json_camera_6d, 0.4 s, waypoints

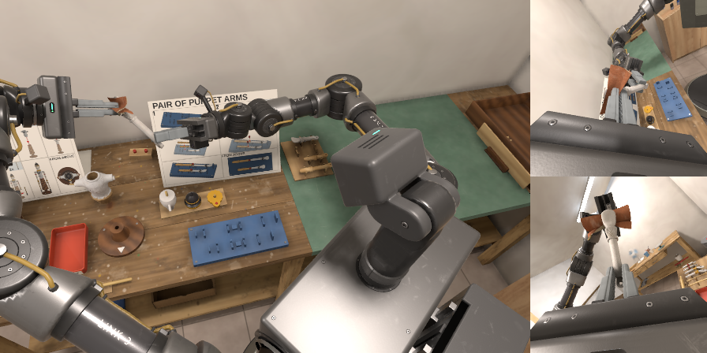R -236 -87 796, -78 26 -56, -61 -13 78, 14. L -308 -136 723, 79 -10 60, 0 99 16, 2. Base. Camera 1047, 5 -60 -80
{"right": {"position": [-0.236, -0.087, 0.796], "rotation": [-0.129, -0.956, -0.264, -0.607, -0.134, 0.783], "gripper": 0.014}, "left": {"position": [-0.308, -0.136, 0.723], "rotation": [0.610, 0.125, -0.782, 0.002, 0.987, 0.160], "gripper": 0.002}, "base": [0.000, 0.000, 0.000]}

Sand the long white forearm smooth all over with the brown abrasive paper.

{"right": {"position": [-0.236, -0.087, 0.795], "rotation": [-0.130, -0.956, -0.263, -0.604, -0.134, 0.785], "gripper": 0.000}, "left": {"position": [-0.307, -0.136, 0.723], "rotation": [0.610, 0.128, -0.782, 0.002, 0.987, 0.163], "gripper": 0.005}, "base": [0.000, 0.000, 0.000]}
